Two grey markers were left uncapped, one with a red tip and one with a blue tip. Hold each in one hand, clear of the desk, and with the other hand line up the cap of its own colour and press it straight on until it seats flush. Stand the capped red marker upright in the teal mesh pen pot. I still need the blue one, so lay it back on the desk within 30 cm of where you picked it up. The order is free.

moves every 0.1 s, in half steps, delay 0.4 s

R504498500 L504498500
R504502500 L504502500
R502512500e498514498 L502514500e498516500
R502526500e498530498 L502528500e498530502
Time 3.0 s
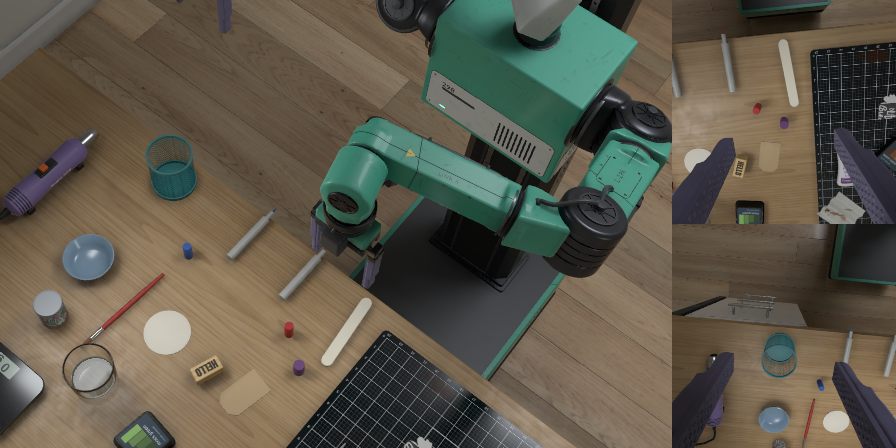C563 R467802493500600500578500438080e523758541 L522821396500600500578500437080e595772387

R504538500e498540500 L502538500e498540502
R504548500e500544502 L502546500e500544498
R502546500e498544502 L504548500e500546498
R504540500e498540500 L504542500e500542500
R504536500e500538498 L504536500e498540500
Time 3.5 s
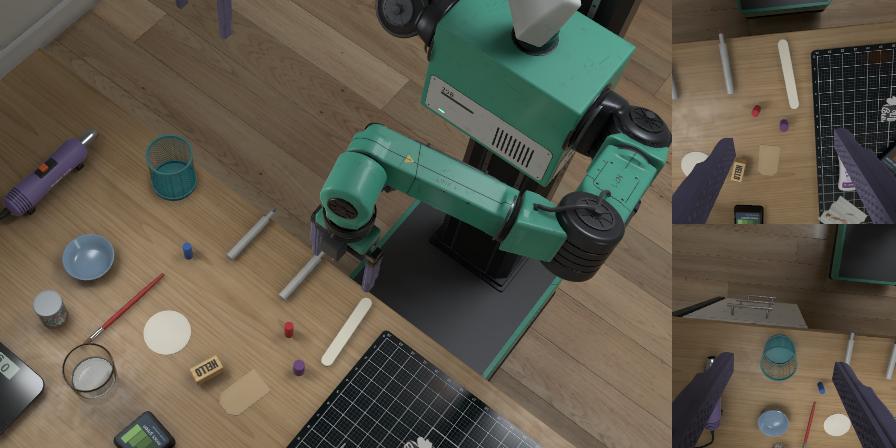C563 R467807493500600500578500438080e522761541 L522825396500600500578500437080e595775387

R504536502e498540498 L504536500e498540502
R502540500e498542500 L502540500e498542502
R502538500e498540500 L502538502e498540502
R504538500e498538500 L502536502e500540500
R504536500e498538500 L504536500e500538500
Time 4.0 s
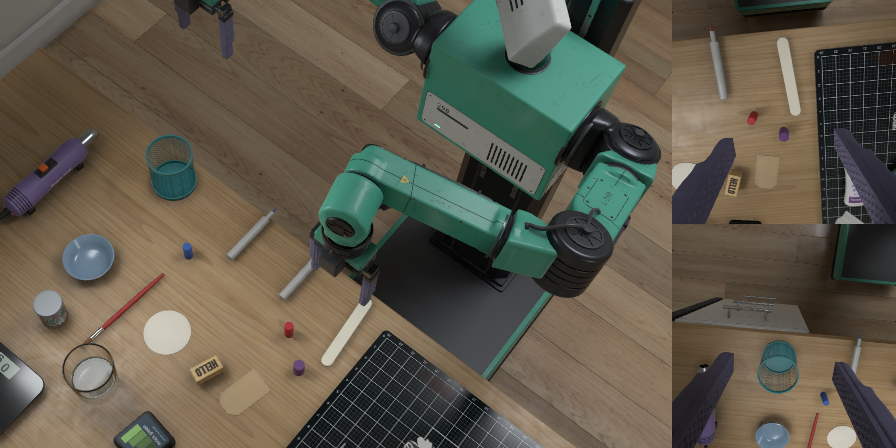C563 R467819493500600500578500438080e522772541 L522838396500600500578500438080e595787386

R504534500e498538498 L504536500e500538500
R502532500e498538498 L504534500e498538502
R502524500e498536496 L502524500e498534504
R504510500e498520496 L502510500e498518504
hold
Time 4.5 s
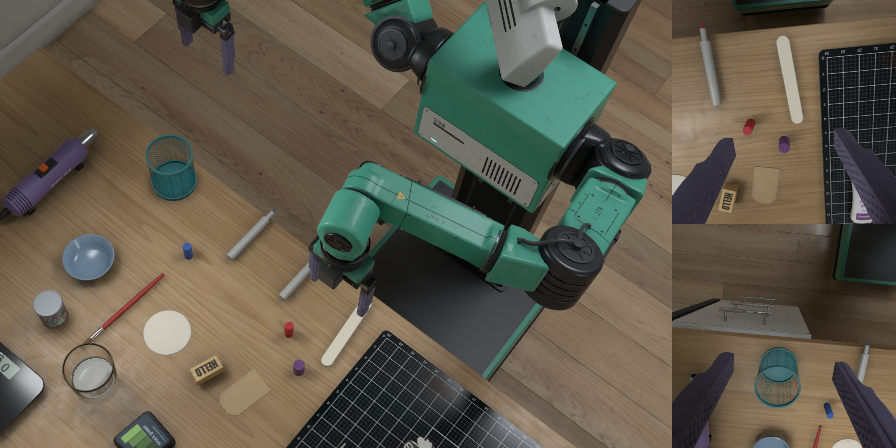C563 R467831493500600500578500437080e522784542 L522849396500600500578500438080e595798386

hold
hold
hold
R500506496500500500460 L489506507498506506460
R499514490 L477510514495514514500
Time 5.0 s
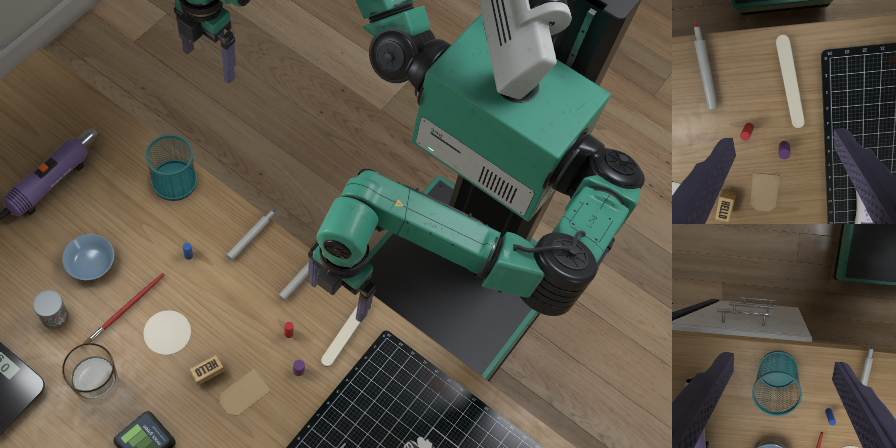C563 R467835493500600500578500438080e522790541 L522853396500600500578500437080e595805387

R499520486 L466514521493522517500
R499524484500500502500 L458516525492526521500
R499526482 L454518526492528523500
R500526480498500502500 L454520528492528523500
R498524480 L452520528490528523500
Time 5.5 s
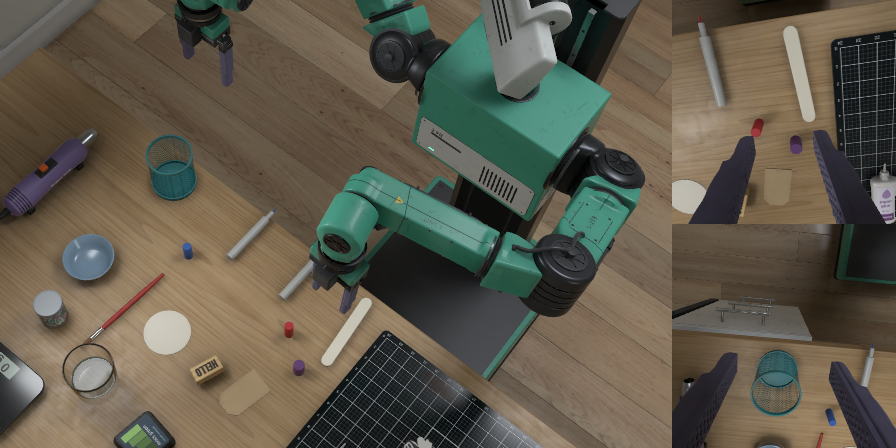C563 R467837492501600500578500438059e522791541 L518855398494600498573503432040e595805387

R498524480 L451518530490528525500
R498524480 L449518532492528525500e490512503
R500524480 L449520532492528523500
R500524480 L449518532492528523500
R498522480 L447518536492528523500
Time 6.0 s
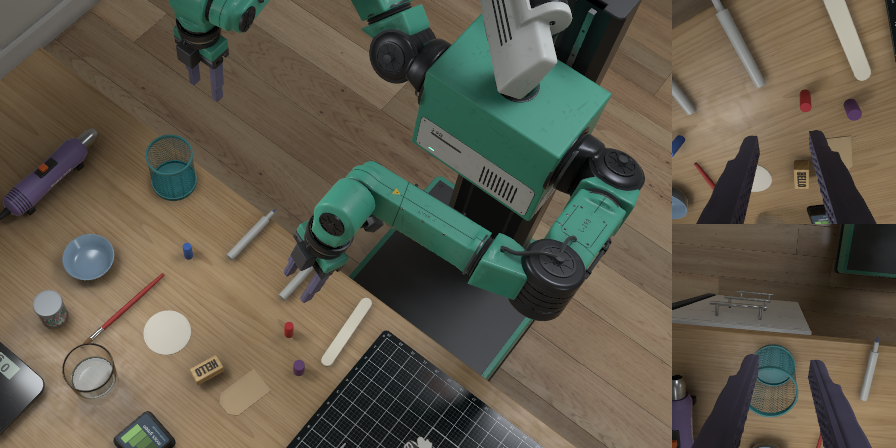C563 R466844487500600500578500437040e519792540 L504860406472596494551509415040e592809387

R498522478 L443520536492526525500
R498522478498500502500e485500489 L441522537492526525500
R498520478e487500489 L436526543490528523500
R498520478e483504487 L432528547490528523500
R498520476 L426530550492528525500
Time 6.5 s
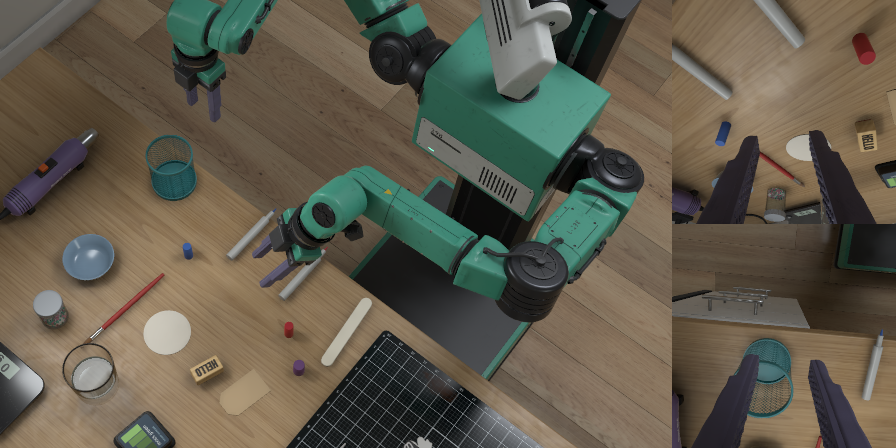C563 R465851481500600500578500437040e515793538 L489866415451587497524510403040e589814388

R498518476 L424528550492526525500
R499516482 L439524541492520519500e467530539
R501510488 L458516529495516514500e475520532
R502504494 L479506514497508510500e487512515
hold
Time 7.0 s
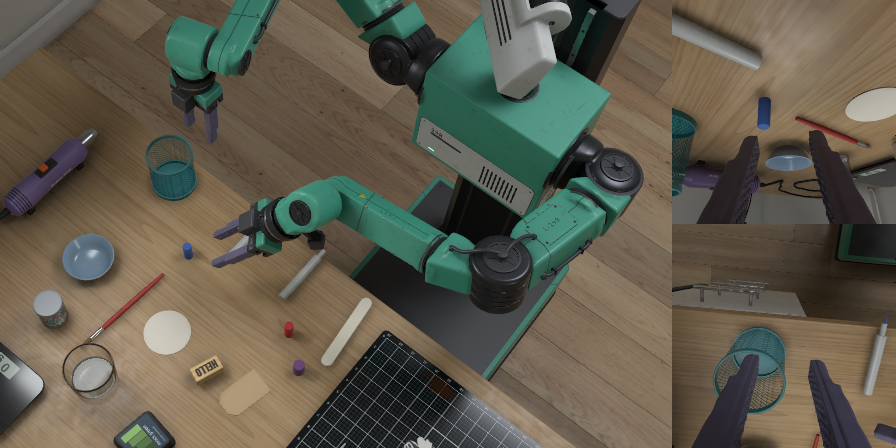C563 R463858474499600499578500437040e510794534 L469874428433574505496504400040e580823395

hold
hold
R502498500
hold
L504498500
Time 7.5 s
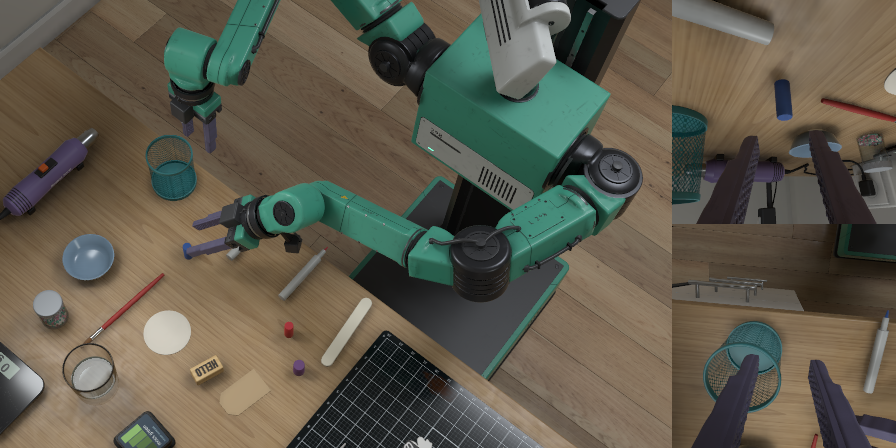C563 R463860472499600499578500437040e508795532 L461878433427568510486499401040e574828401

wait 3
L496512500
L488530501
L484542501
L484544503
L488532501
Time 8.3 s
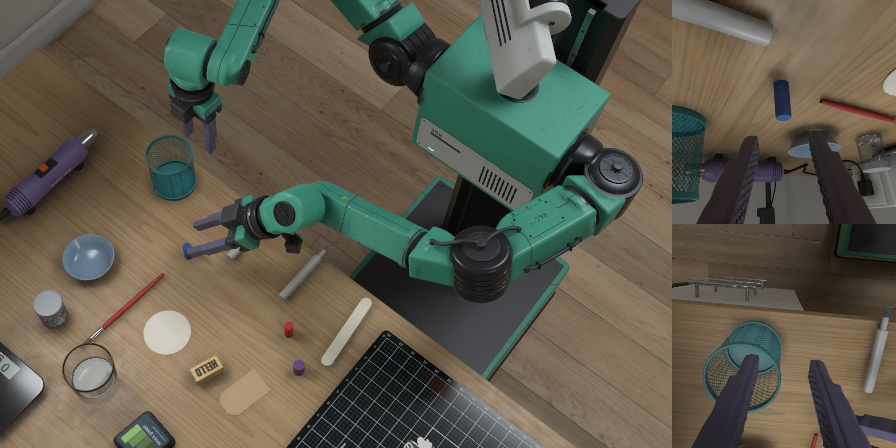C563 R463860472499600499578500437040e508795532 L461878433427568509487500401040e574828401

L494518502
L498508500
hold
hold
hold
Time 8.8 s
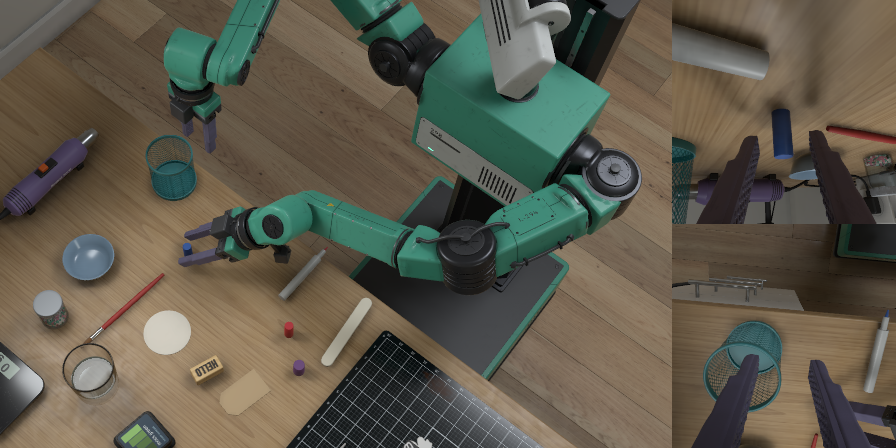C563 R463860472499600499578500437040e508795532 L456888433427568510486500401040e571834407

hold
L504498500
hold
L504498502
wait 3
L504498500500500500460
hold
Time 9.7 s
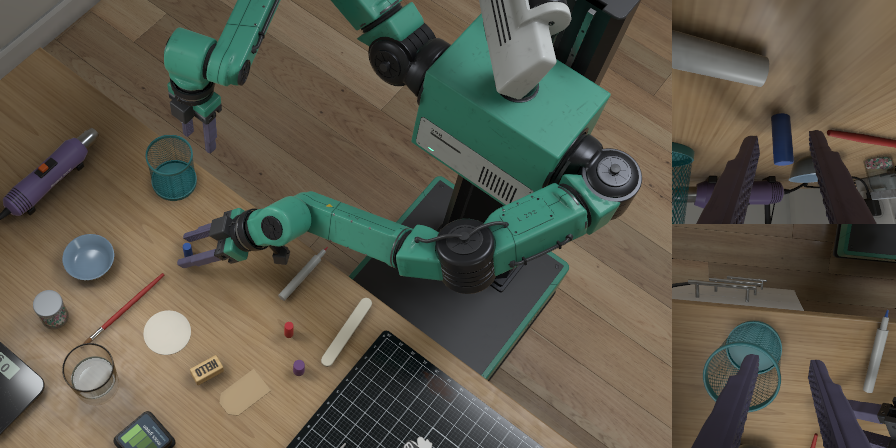C563 R463860472499600499578500437040e508795532 L456889433427568509487500401040e571835408

hold
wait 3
R515506489 L504474498
R528516478 L508448497502500500500
R539524467 L523432490504496502500
R545528459 L537426483506492504500e528460450
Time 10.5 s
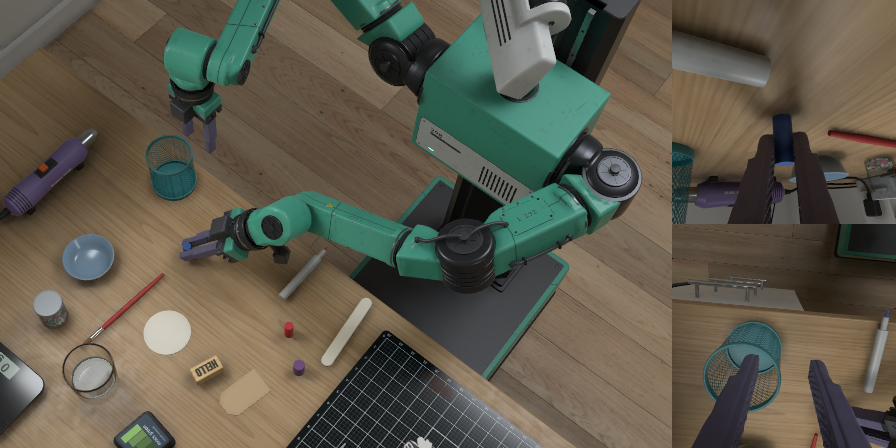C563 R463860472499600499578500437040e508795532 L456889433427568510487500401014e571835408

R549530458 L552432474510490505500
R549532458 L565442467512488505500
R548532458 L569450463511486507500
R548532458e488492469 L571452462511486507500
R548532458 L571454462513486507500
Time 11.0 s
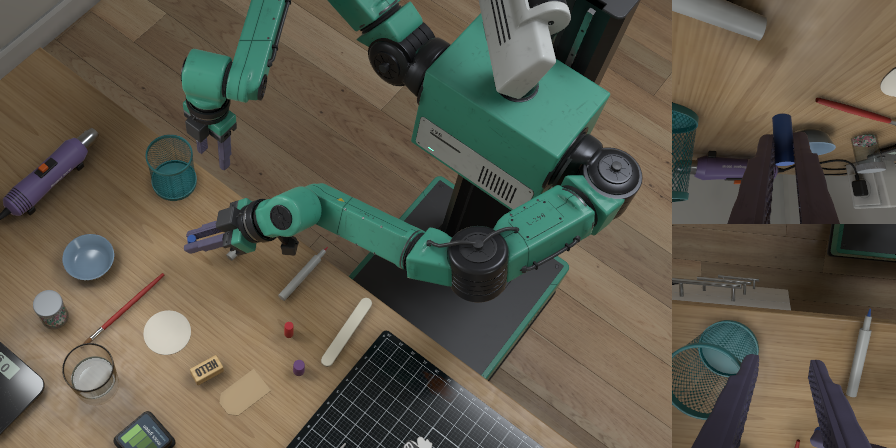C563 R470865465499600499578500437040e506794530 L460876431426567509490502401014e575828400

R547530460 L569456463513486507500e568492457
R539524467 L557464470510488505500
R528516478 L542474479506492502500
R515508489 L523486490504496502500
hold
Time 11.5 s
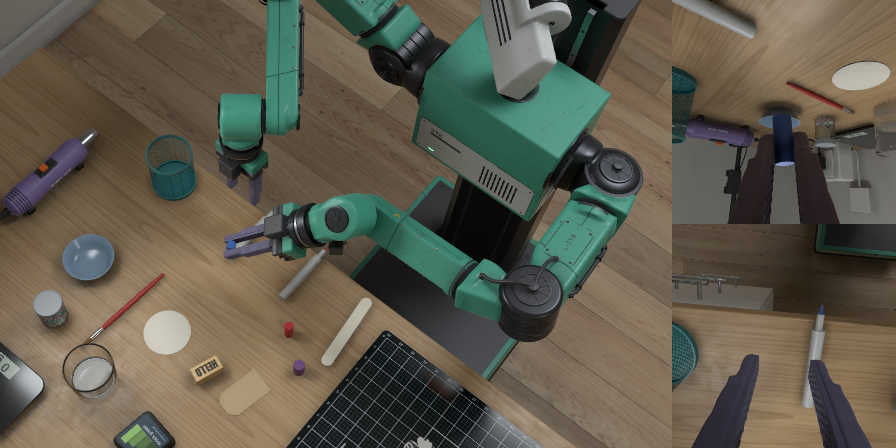C563 R483875453499600499578501437040e503793522 L479862421421561506502513401014e592826383

hold
hold
hold
hold
R502496502
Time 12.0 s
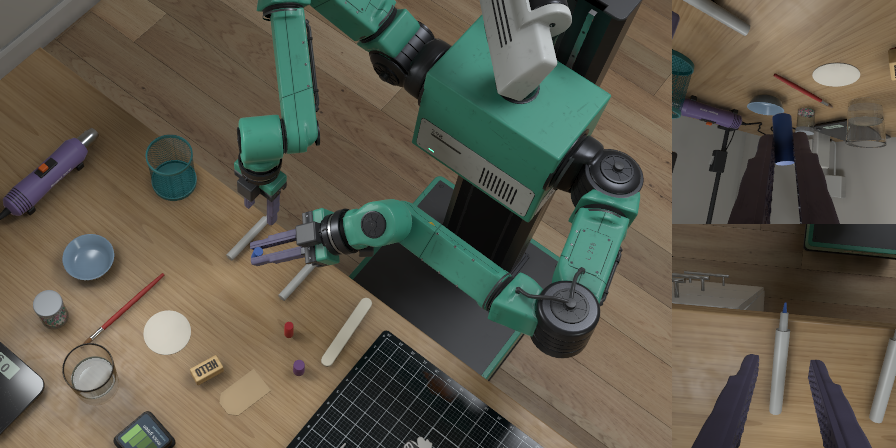C563 R490879448499600499578500437040e501792517 L488856416418558504508518402014e602825378

hold
R504496500
hold
hold
hold
R502518502
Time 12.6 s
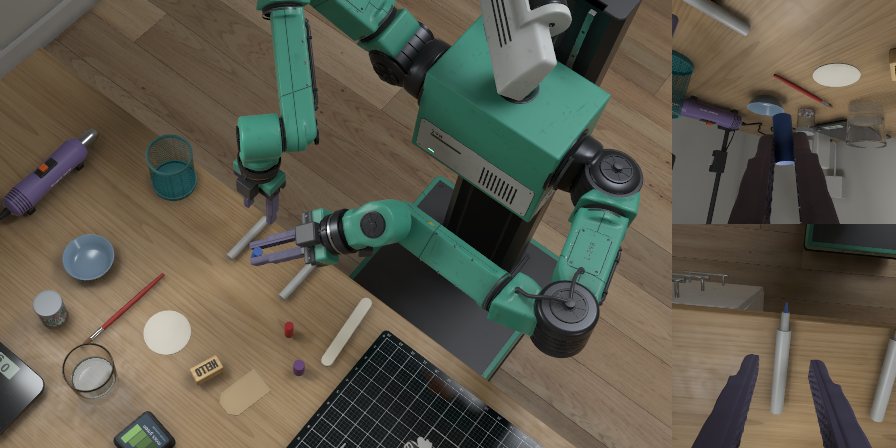C563 R489879448499600499578500437040e501792517 L488856417419558504508518402014e602825379

R500538502
R500550500e486502477
R500552500
R502542500
R502526500
R502510500
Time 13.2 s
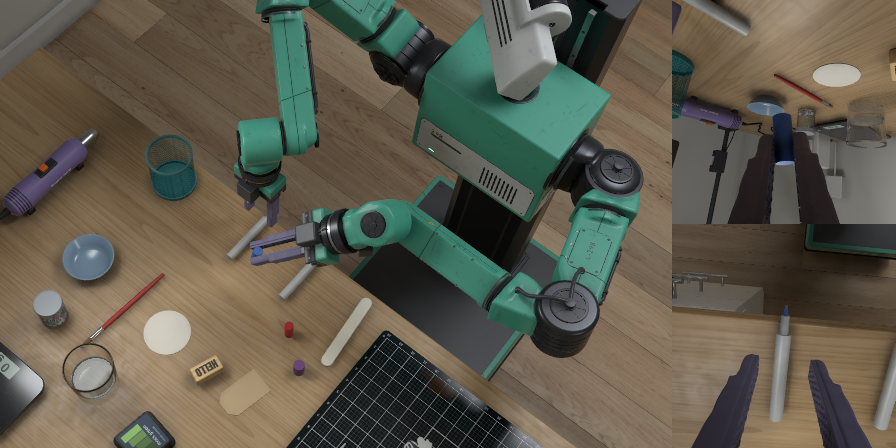C563 R489883448499600499578500437040e500793516 L488856417419558504508518402014e602825379

hold
R504498500
hold
R502498500500500500460
hold
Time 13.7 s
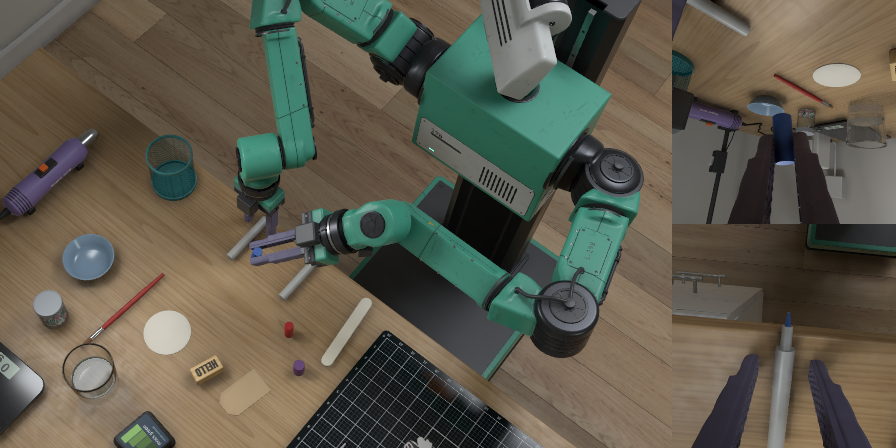C563 R489893448499600499578500437040e498794512 L488856417419558504508518402014e602824378

hold
hold
hold
hold
R502472500 L506496500506494502500
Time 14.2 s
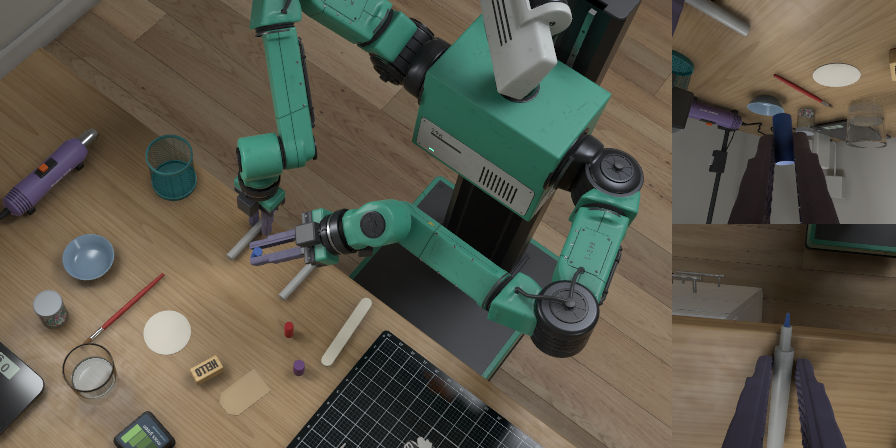C563 R489893448499600499578500437014e498794512 L488856416419558504508518402014e602824379

R502446498500504500500 L510496501509488507500
R502436494500514494500 L516494499513482509500
R503438486501522488500 L518492497517478511500
R503456482501528486500 L518494497519478512500
R503476482501532486500 L518494497519478512500
R504484480501532486500 L518494497519476512500
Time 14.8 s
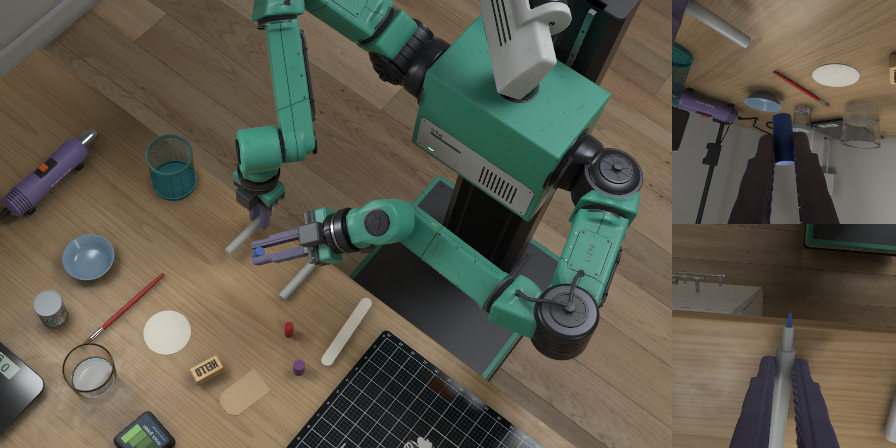C563 R489886447500600498576499435013e499793514 L489856417417555502514523404014e603826378

R504486480501532486500 L518494499519476514500
R503486482501532486500 L518494497519478514500
R503486482501532486500 L518494497519478512500
R504486480501530486500 L518494497519478512500
R502484480501530486500 L520494500519476512500e498522506
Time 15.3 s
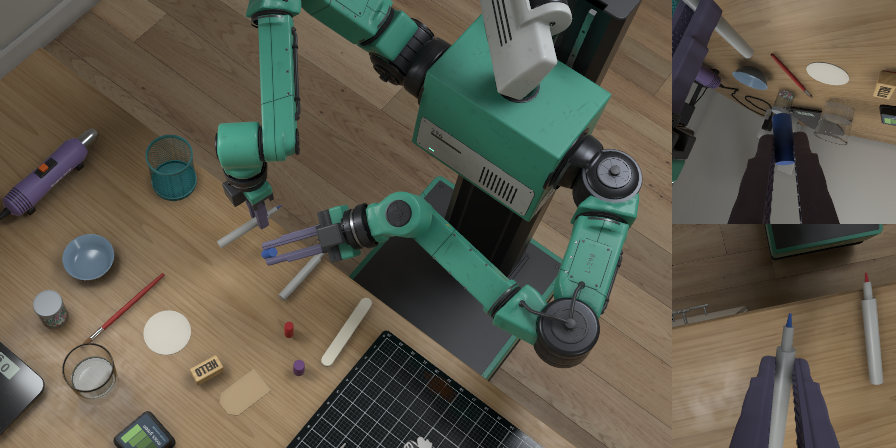C563 R489877442513599498555491417013e499792512 L494854416412546492530543415014e605836378

R502484480499532486500 L520494498519476512500
R504484480499532486500e490512495 L520494498517478511500
R504484480501532486500e491512493 L520494498517478511500
R502486480501532486500e493508491 L520496498519476512500
R502486478501532486500e492510495 L518496497519476512500
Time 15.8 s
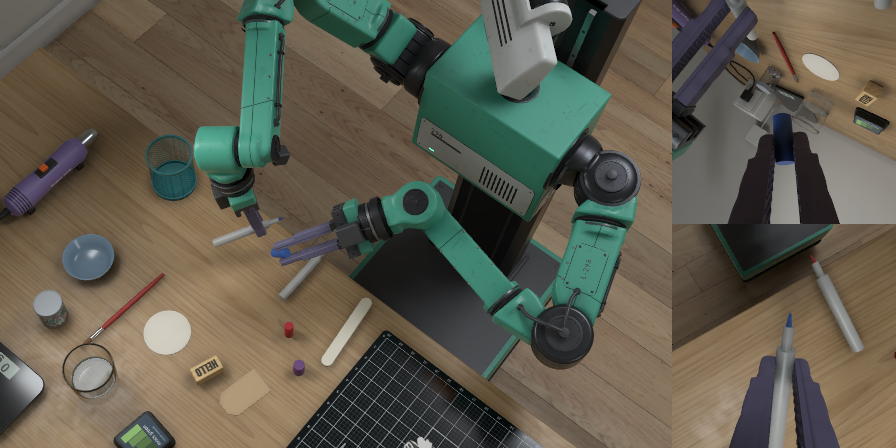C563 R490873437525597494525487404013e498792508 L498853415410538480541561433014e606844379

R502484478499532486500e490516499 L520496498519478512500
R502484480499532486500e492512499 L520496498519478512500
R502484480501530486500e496506496 L516496499517476511500
R504484480501530486500e494508498 L504504504515480509500
R502484480501530488500e492514501 L489514509513484507500
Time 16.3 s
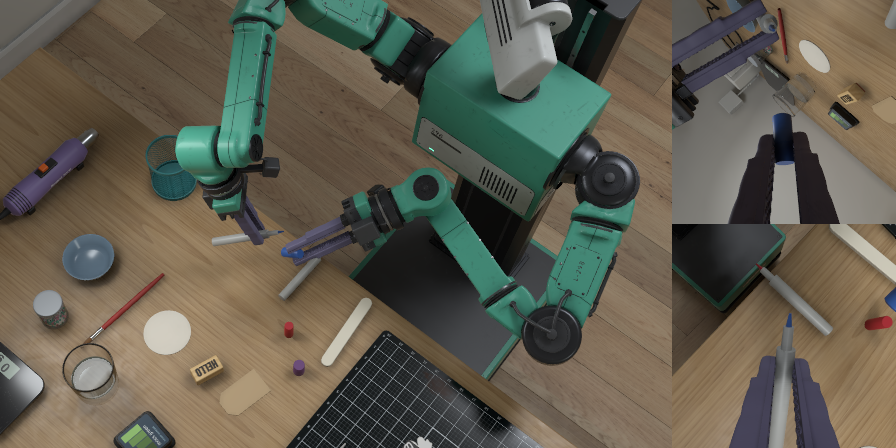C563 R490869431535593485493487401013e496795507 L503852414412533467546577455014e604851382

R501488484501526490500 L483516511508490505500
R501492488501518492500 L483514511
R503494492498510496500 L490506505
R504496498
hold
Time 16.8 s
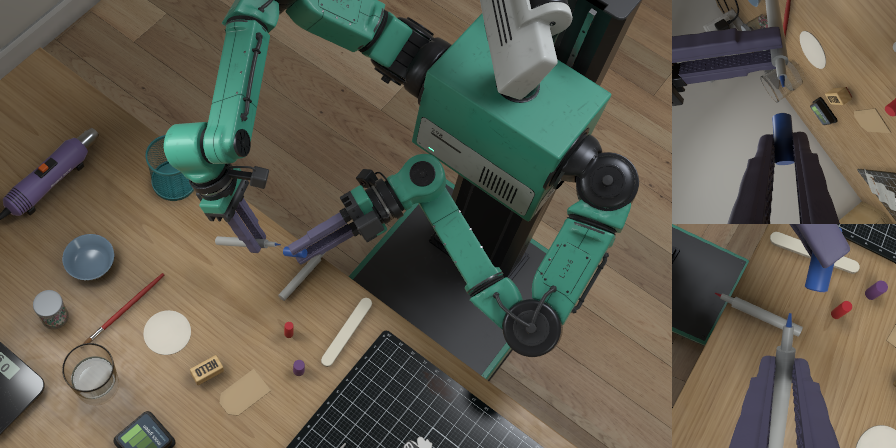C563 R490865425541588475463491407013e494798507 L504854415416532456545586475014e599856387

hold
L514492499496494502500
R502498500500498500500 L524486498494488504500
L512494503494488504500
L495504510496490504500
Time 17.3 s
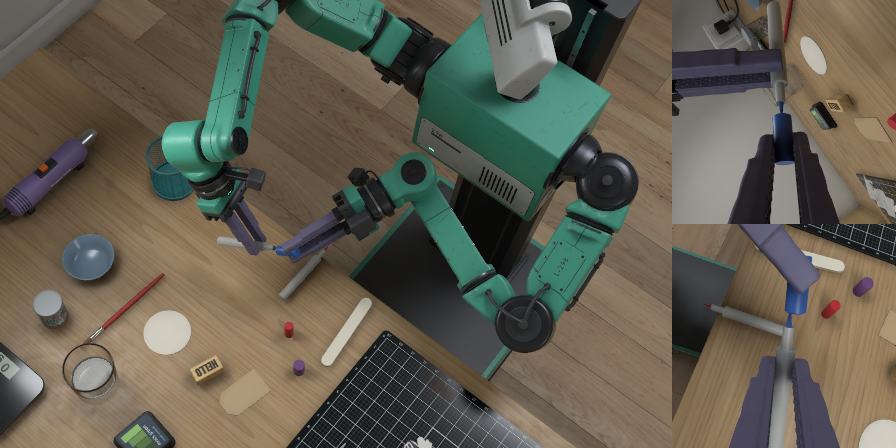C563 R490865424541587472457492410013e494798507 L501855416416531456545586476014e597857389

L493506507
L498502504
R504498498 L502498500
hold
hold
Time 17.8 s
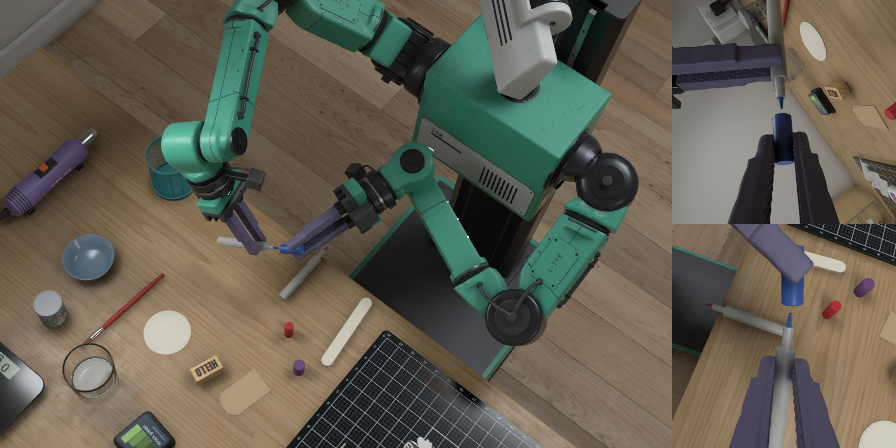C563 R490865424542587472458492410013e494798507 L503855417419527447545586476014e593858392

hold
L500500502
L496502504
L494504504
L494506504
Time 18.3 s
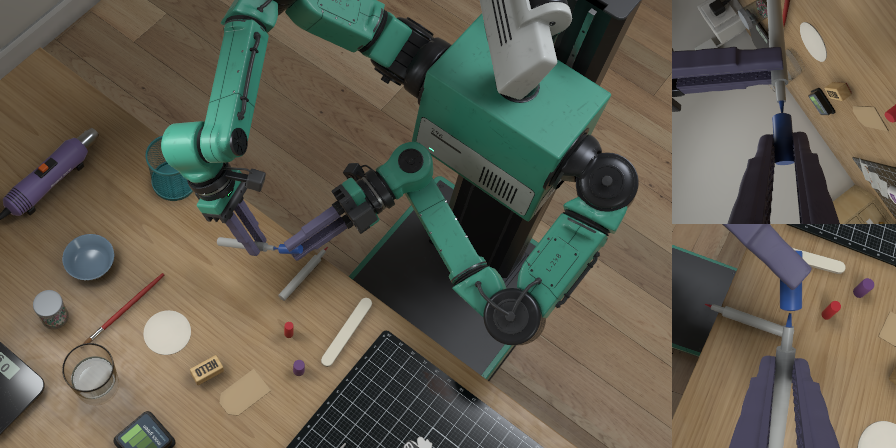C563 R490865424542587472458492410013e494798507 L502855417419527448545586476014e593858393

L494506506
L494504506
L492504505e492494503
L490506505
L490508505
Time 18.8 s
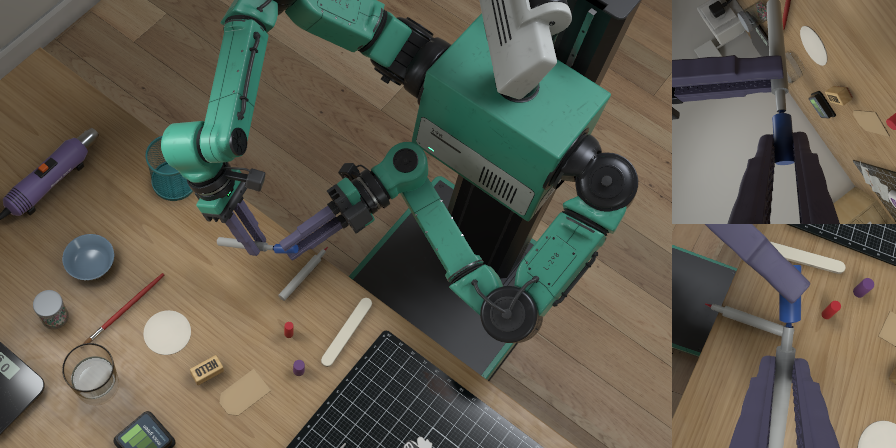C563 R490865424542587472458492410013e494798507 L500856418419527447545586476014e592859394

L489506507
L496502506
hold
L500500502
hold
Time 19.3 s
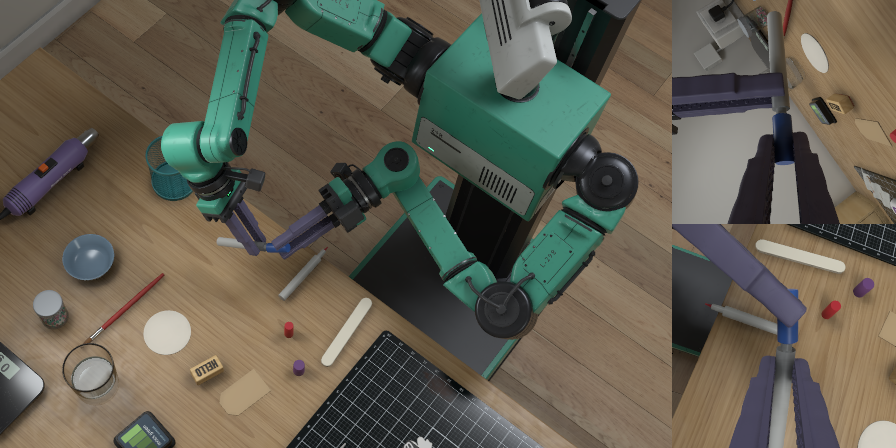C563 R489865424542587472458492410013e494798507 L497858419419527447545586476014e590858395

L498502502
L492506505
R508496499498500498500 L485510509
L481512511
R514492497 L477514512
L477516512
L481514511
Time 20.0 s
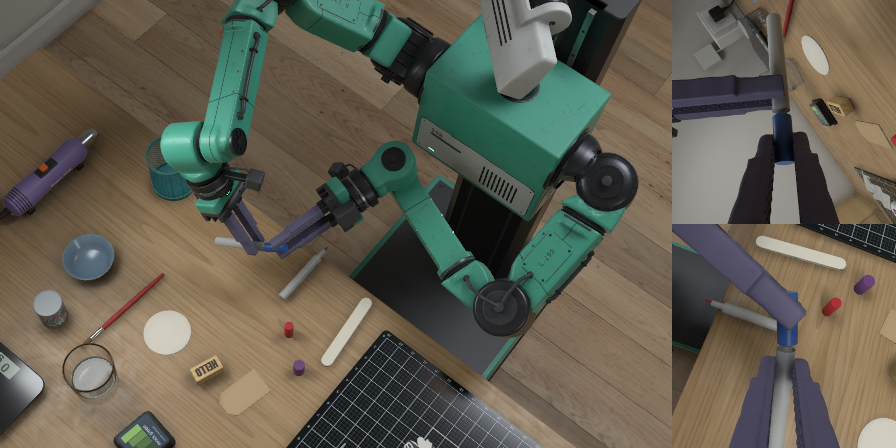C563 R489865424541587473458491410013e494798507 L496859420420527447545586476014e589859396

R502498500500500500500 L502498500500500500500
hold
hold
hold
hold
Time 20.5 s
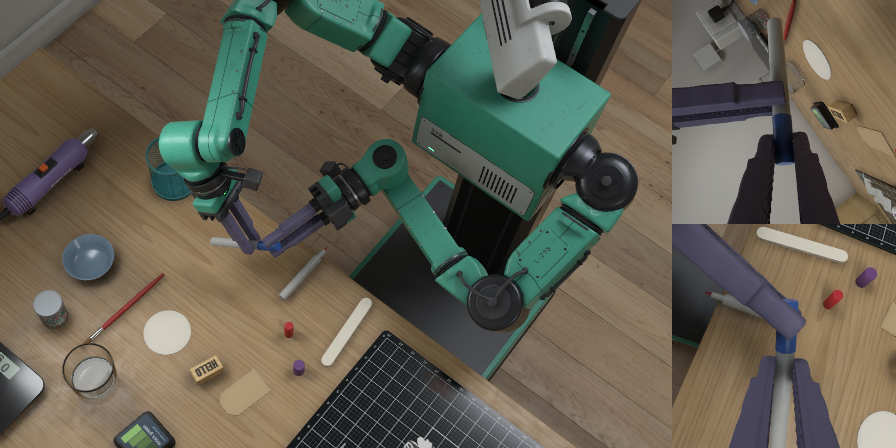C563 R487866425539588473458491409013e494798507 L493860421420526446545586476014e587859398

L504498500
L508496499
L510494499
L508494499
hold
hold
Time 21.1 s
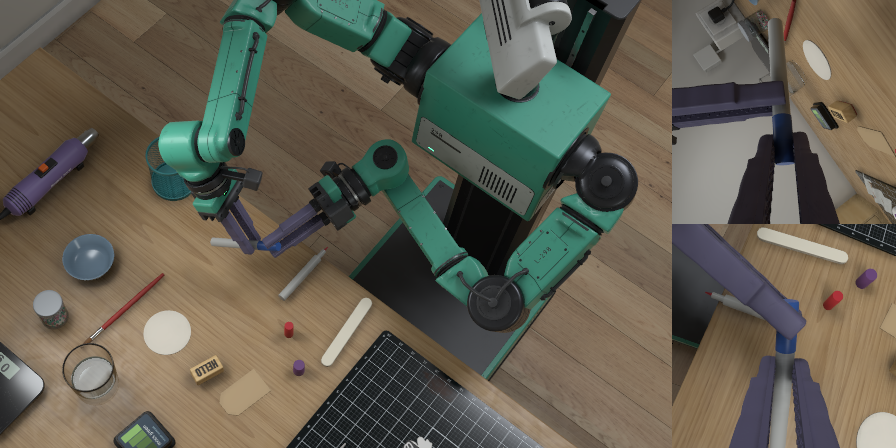C563 R487866425540588473459491409013e494798507 L494860421420527446545586476014e587859398

L506496498500498502526
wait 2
L506496500
L504498500500500500500
hold
R504498500
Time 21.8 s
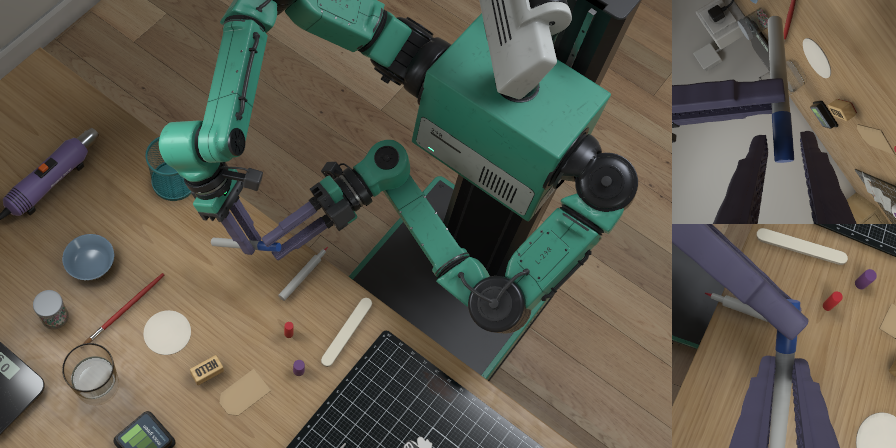C563 R487866425540588473459491409013e494798507 L494860421420526446544586476039e588859398

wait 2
R494506506502498502500 L521486494500502500500
R487516511504492504500 L539476483500504498500
R491518511503482510500 L552476472503506492500e539492461
R497518510501472516500 L557478468505510486500e548488456
R499518508501468518500 L548488472506512480500e543488463
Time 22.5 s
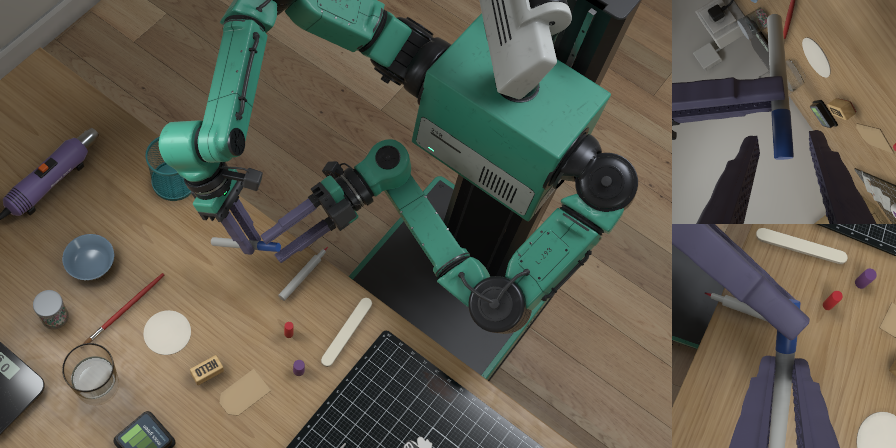C563 R487866425540588473459491409013e494798507 L495859420420526446545586476040e588859398

R499516510501466518500 L534502477504512476500
R497516510501466518500 L524510480504512474500
R497518510501466518500 L522512480504512472500
R499518508501468518500 L522512480504512474500
R499516508501468518500 L524510480504514474500
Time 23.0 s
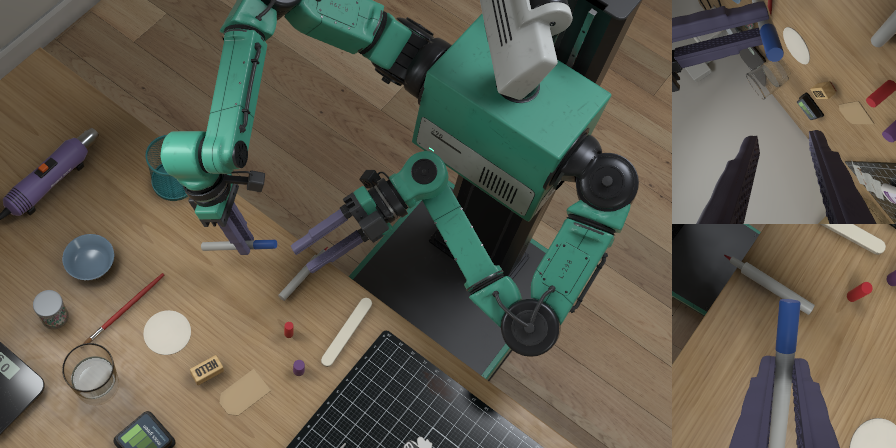C563 R485871427533593483481489402013e494799504 L508855413419538455553581475040e599857388

R497516508501466518500 L524510482504514474500
R497516508501466518500 L522510482504512474500
R497518508501468518500 L522510480504512474500
R497516508501468518500 L524512480504512474500
R497516508501468518500 L526512482504512474500e513478487
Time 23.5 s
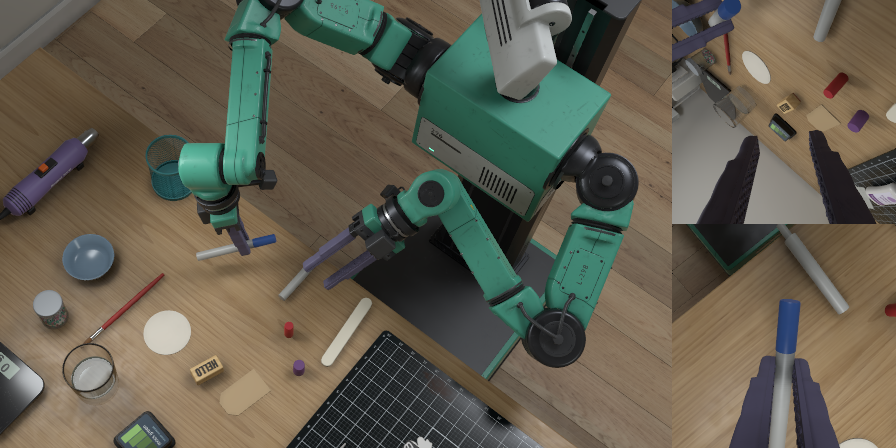C563 R483877430521597492515489402013e494798503 L514858408427559467568567470040e606855383

R495516508501468518500 L524510482506514474500
R496522506501468516500 L524510480506514474500
R498530506501470516500 L524510480504512472500
R500538504499482510500 L526510480504512472500
R502540502500494504500 L524508482504512476500
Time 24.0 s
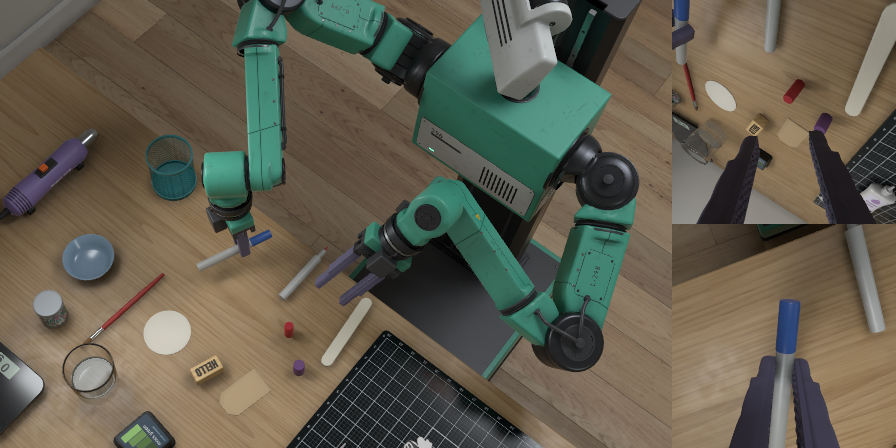C563 R482882432506600497547495412013e494797502 L519862402440577478578550463040e610850380

R502528502 L519506485504510480500
R502514500 L515504489503508484500e500480494
R502504500 L510500495
hold
hold
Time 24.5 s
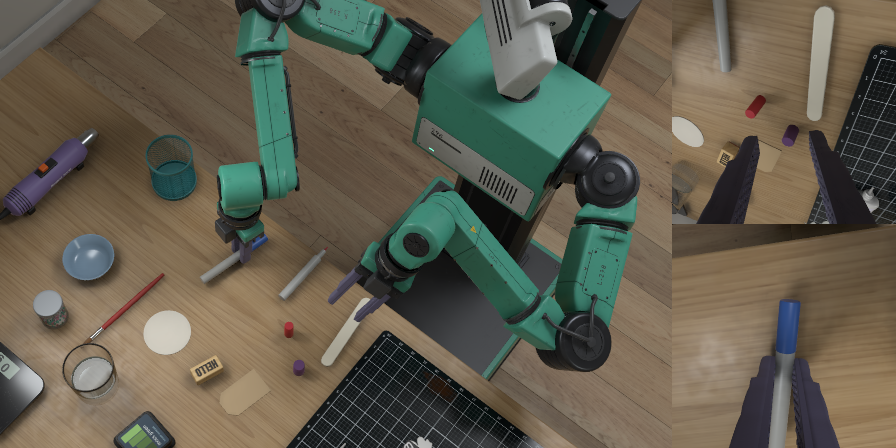C563 R481892433497600498562501422013e493798500 L525865397458590488583533455040e611846378

hold
hold
hold
L500500502
hold
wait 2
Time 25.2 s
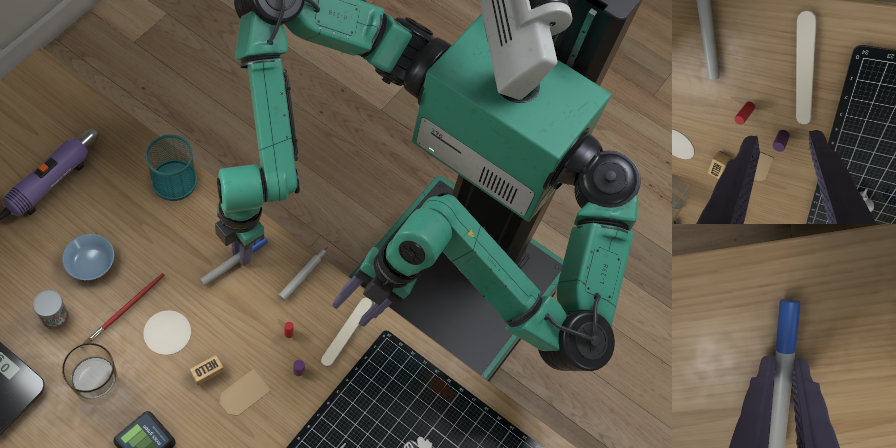C563 R481893433497600498562500421013e493799500 L527865396463592490584529454040e611843377

R502498502500500500527
hold
hold
R502498500
hold
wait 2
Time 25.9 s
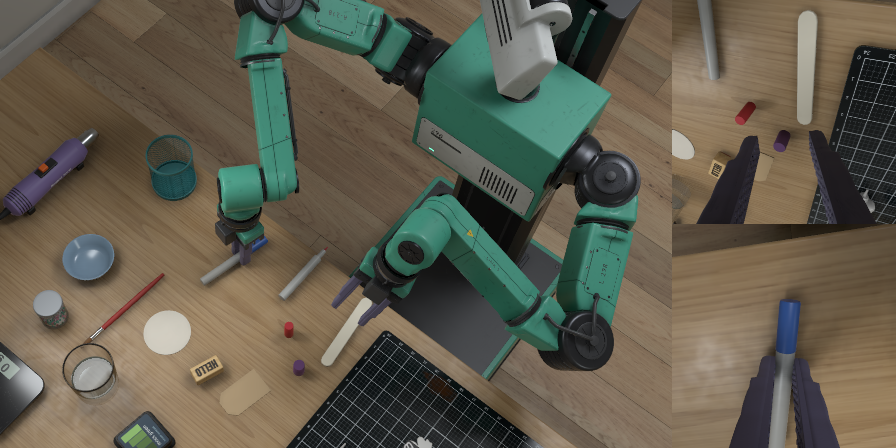C563 R481893433497600498562500421028e493799500 L527865396463592490584529454040e611843377

hold
hold
hold
R502470500 L495506516500504494500
R502442502498498500500 L487512533501506488500e467484505
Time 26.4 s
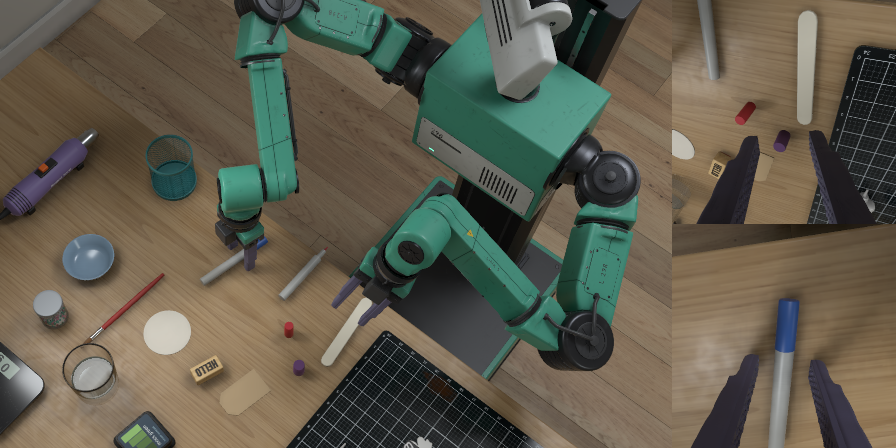C563 R481893433497600498562500421040e493799500 L527865396463592490584529454040e611843377

R497430512496488502500 L482516547501508486500e457472509
R490430521492478501500 L479522557503510482500e449478516
R486448525490470501500 L477524560504510480500e444472520
R484472529490466503500 L475524560504510480500e442472525
R482480531488466505500 L475522558503510482500
R486482529488466503500 L477522556503510482500
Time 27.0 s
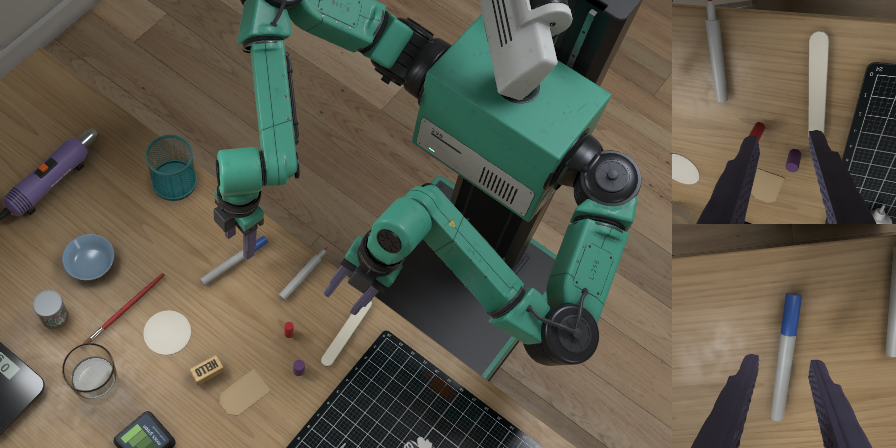C563 R480881434497600495567499426040e495797505 L523869403471595493584521450040e605840379

R488482529488466503500 L479522559503510482500e442488544
R488482529490466503500 L479522557505510482500e446474544
R490484523492472503500 L482518545503508486500e459480539
R495488516494480504500 L487510531503506490500
R499494508498490502500 L497504516
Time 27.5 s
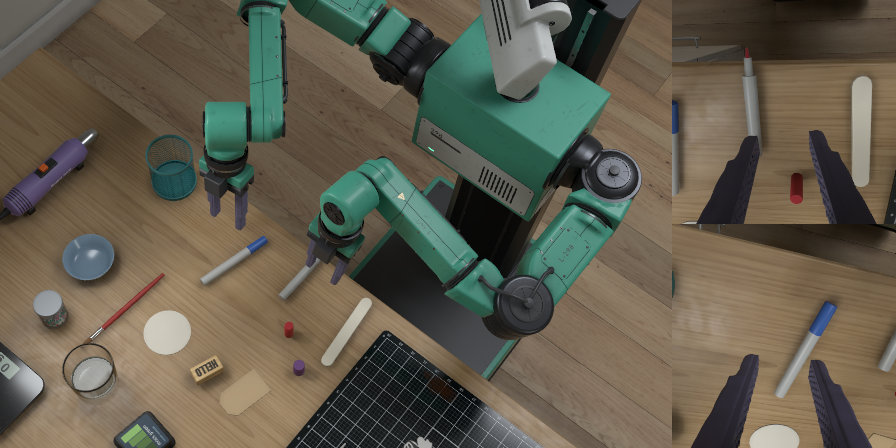C563 R475873442498598482587493451040e495807523 L516876420490599498581507442040e588835387

hold
hold
R504498500500500500500
R502498502
hold
